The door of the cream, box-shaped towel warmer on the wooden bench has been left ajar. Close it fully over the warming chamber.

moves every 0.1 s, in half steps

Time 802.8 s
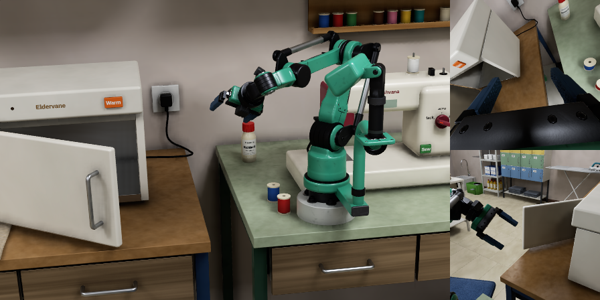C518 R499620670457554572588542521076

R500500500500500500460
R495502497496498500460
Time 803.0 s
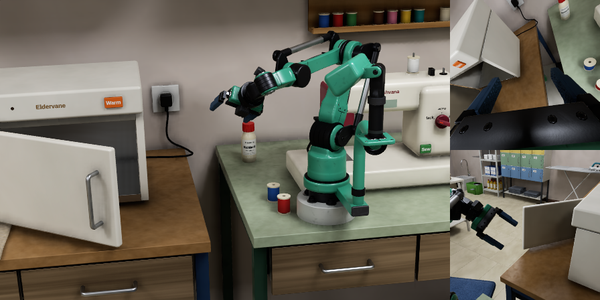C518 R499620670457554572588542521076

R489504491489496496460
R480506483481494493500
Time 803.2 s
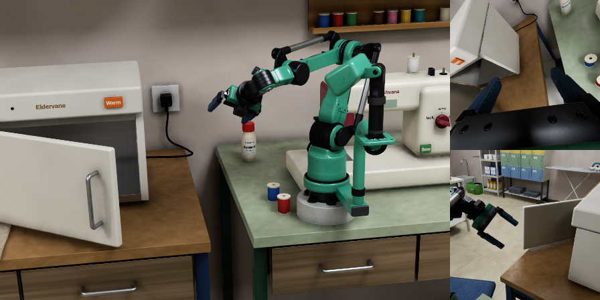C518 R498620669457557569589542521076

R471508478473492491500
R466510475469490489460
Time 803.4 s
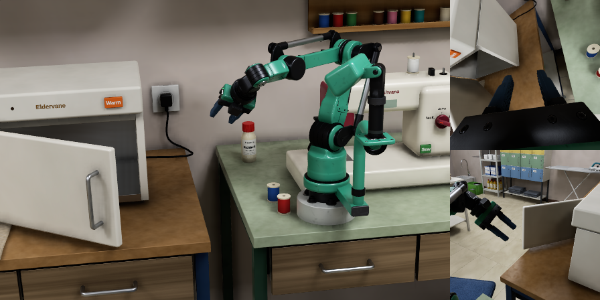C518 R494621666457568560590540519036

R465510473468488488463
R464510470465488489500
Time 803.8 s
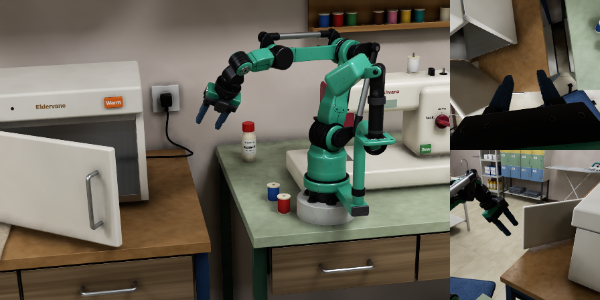C518 R486623660459584537591537517036

R457510463467488490500
R454510459468488491500
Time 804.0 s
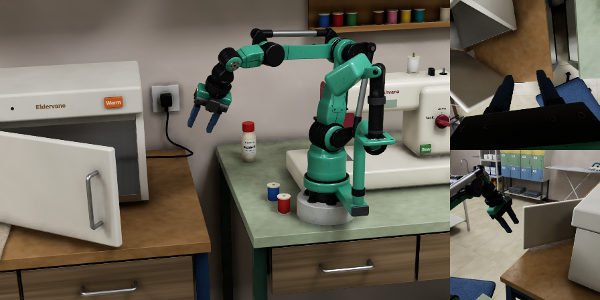C518 R481624655461589524592536516024

R448510451467488490500
R438510440467488492500
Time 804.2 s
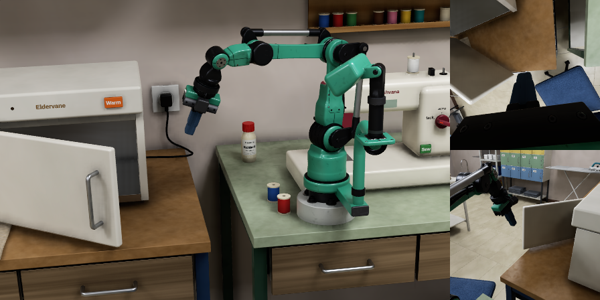C518 R474625650464592511593535516000

R428512430468488495500
R425512426473490498500
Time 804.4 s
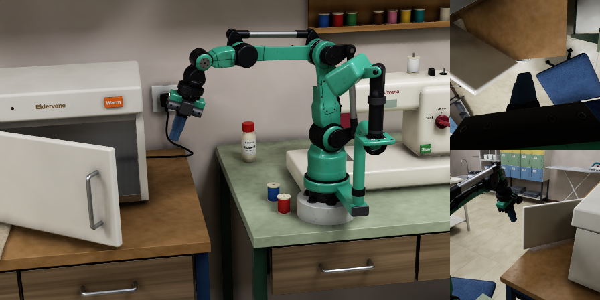C518 R466626642465594499592535516000

R424512423480492502500
R424510423487494506500
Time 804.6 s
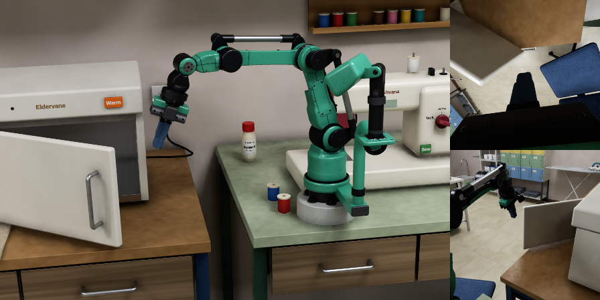C518 R458628634464593492591537516000

R422510424491496511500
R421510428494496518500
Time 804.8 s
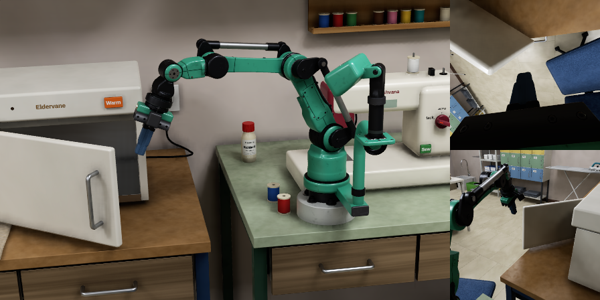C518 R449629626459591489589542516000

R419510436499498522500
R425510458501500522500
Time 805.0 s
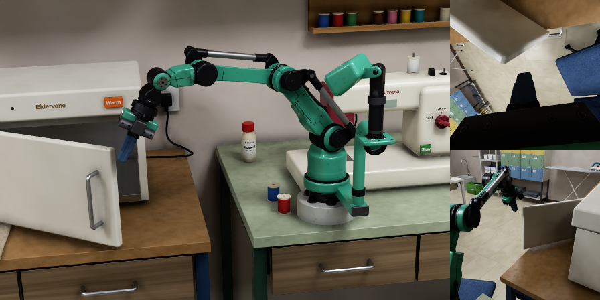C518 R440630620452587488586549516000

R439508485503500518500
R462504501504500514500
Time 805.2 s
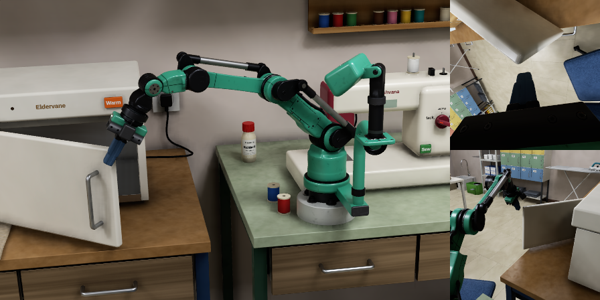C518 R435631619448585489583553517000

R485500503
hold
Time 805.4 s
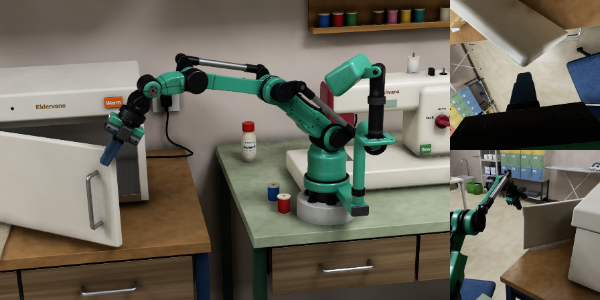C518 R433631619446583490582555517000

hold
R497500501
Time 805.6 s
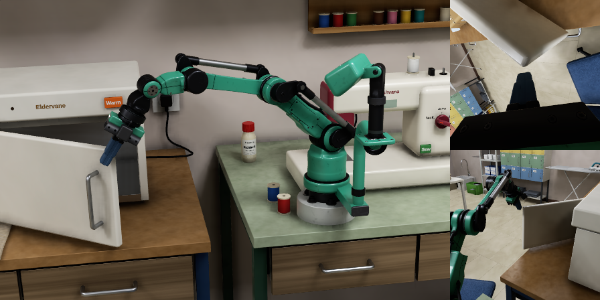C518 R433631619446583490582555517000

R482502510502502504500
R470502524504502505500
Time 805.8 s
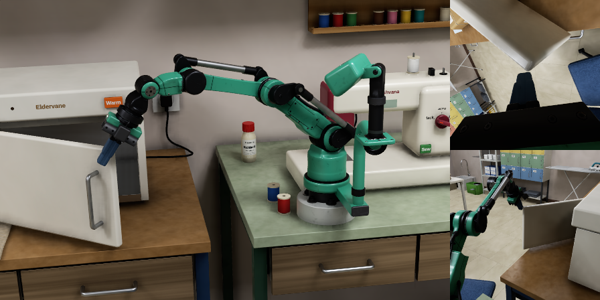C518 R431631621444583491581556517000

R479502536506502506500
R499502546508500502500
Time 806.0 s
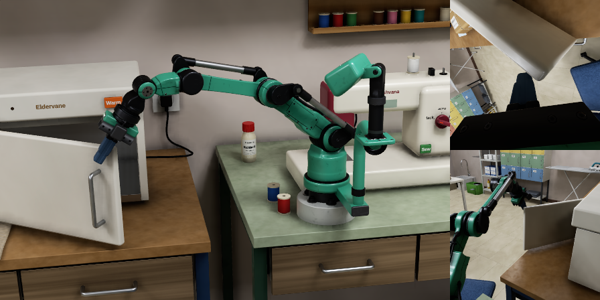C518 R429631624443582493580557518000

R517500558508500498500
R529500568507500495500
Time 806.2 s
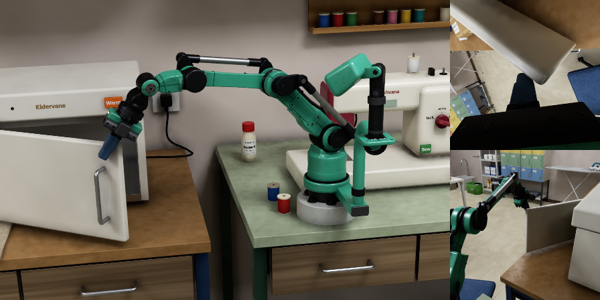C518 R430631630443582495580556520000

R533502575507502495500
R529502577509500496500
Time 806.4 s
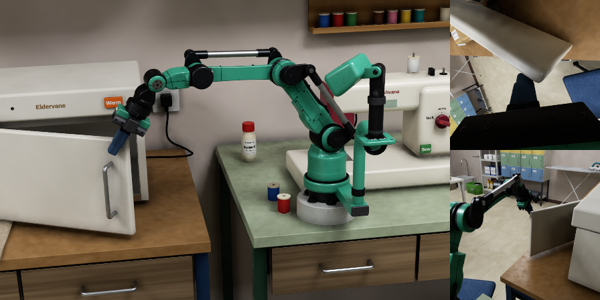C518 R435631640445584498582554521000

R523500579510500494500
R521500579510500494500
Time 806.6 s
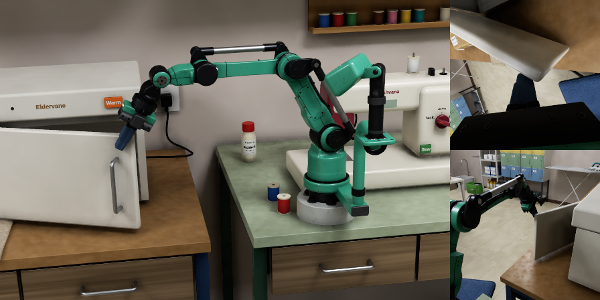C518 R437631649447585502583551523000

R517500582511500497500
R514500583511498497500
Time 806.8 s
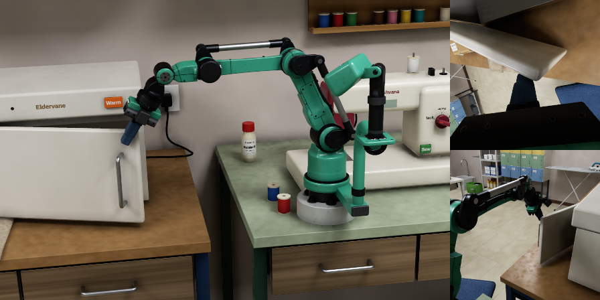C518 R439631658448585505583550526000

R510500582513498498500
R506500580512500500500
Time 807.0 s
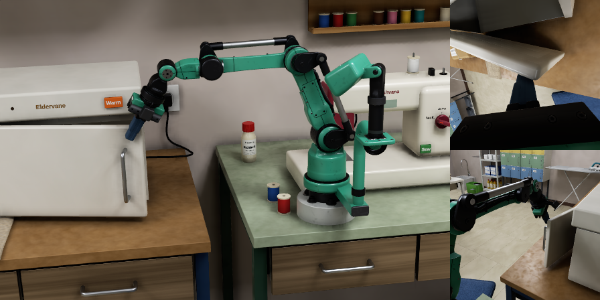C518 R440631667448585508583548529000

R502500575513500501500
R499500569513500501500
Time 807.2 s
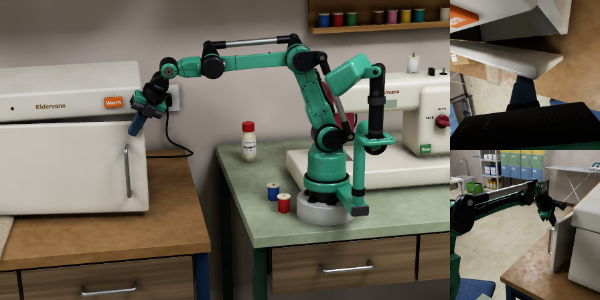C518 R441631673448585511583547530000

R498500559511500502500
R497500549510500503500
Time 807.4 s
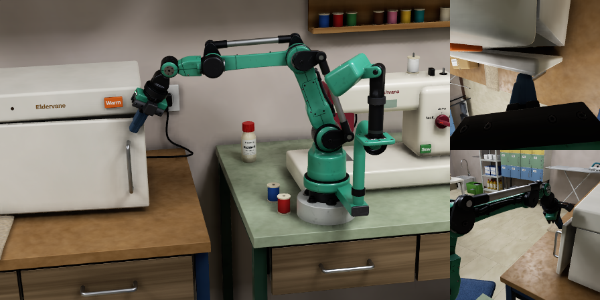C518 R441631681447584515582546533000

R498500536508500502500
R499500525506500501500
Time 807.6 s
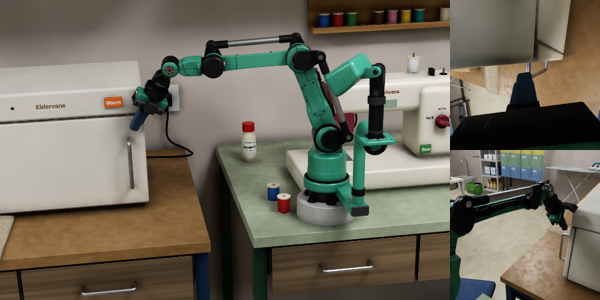C518 R440631684447583517582546534000

R499500513
hold
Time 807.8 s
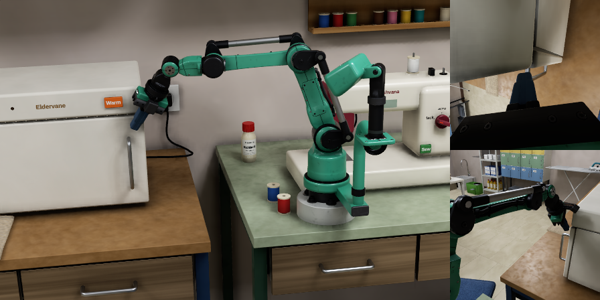C518 R440631686446582518582546535000

hold
R505496487498500499500
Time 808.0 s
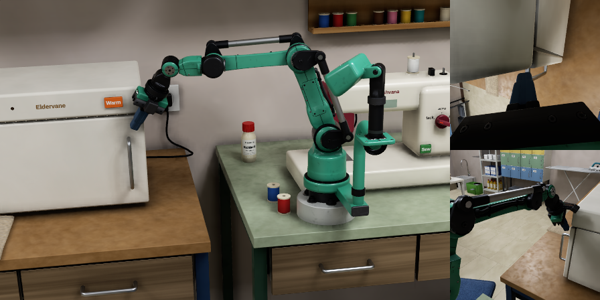C518 R440631686446582518582546534000

R512492472498500496540
R520486458492498490540
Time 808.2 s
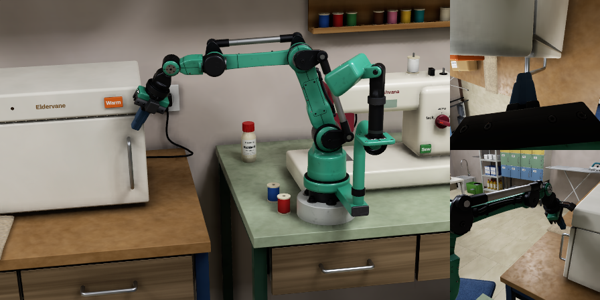C518 R441631683447583517582545534000

R529482447486494485540
R534476441483492481540
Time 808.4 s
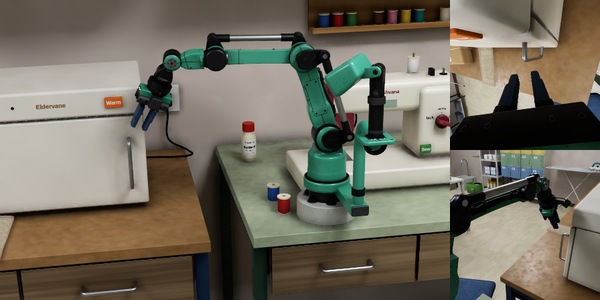C518 R445628676453588510585541534029

R535474444482492480540
R532478454482492480537
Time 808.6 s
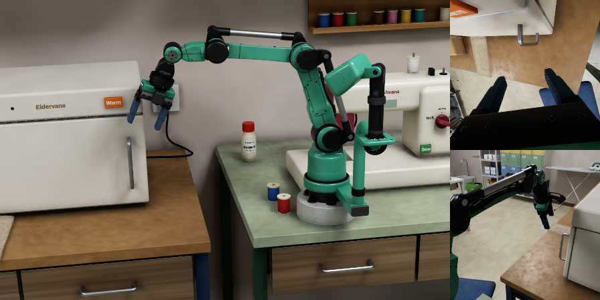C518 R449625670460592503587537533069

R524484468486494485500
R512490484493496491500
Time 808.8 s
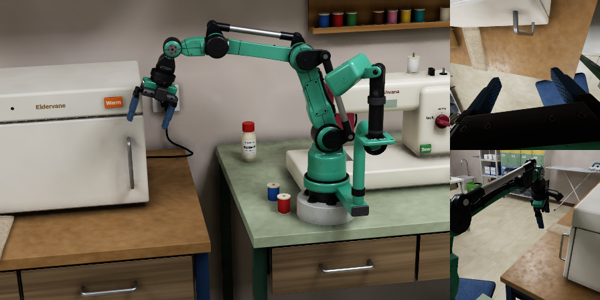C518 R451624667465593498588534534076

hold
R500500500498500499500
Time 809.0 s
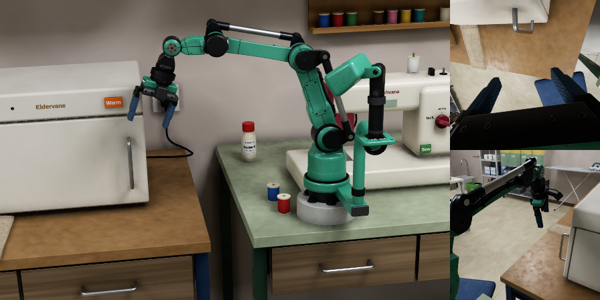C518 R451623666465594497588534534076

hold
hold
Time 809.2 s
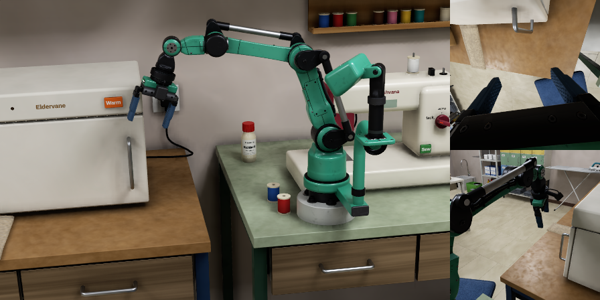C518 R451623666465594497588534534076

hold
hold
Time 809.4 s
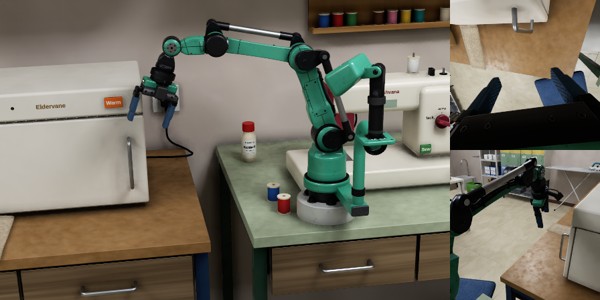C518 R451623666465594497588534534076

hold
hold
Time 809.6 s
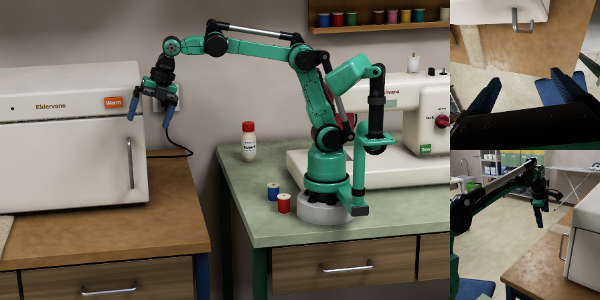C518 R451623667465594497588534534076

hold
hold
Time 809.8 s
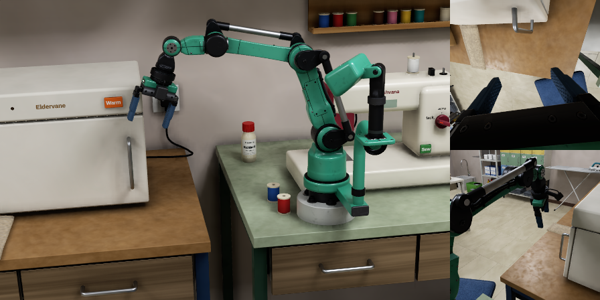C518 R451623667465594497588534534076

done
